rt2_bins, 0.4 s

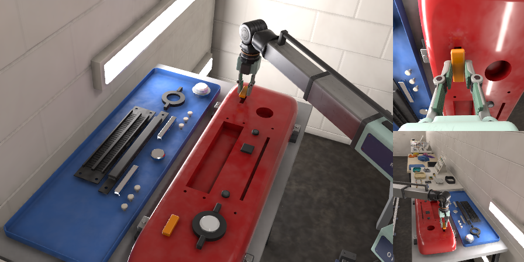R 124 -813 110, -1 0 -100, -67 75 0, 21. Base. Camera 917 268 1006, -38 -67 -64, -89 45 6

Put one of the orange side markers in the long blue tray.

0 155 103 132 128 128 128 255 128 128 128
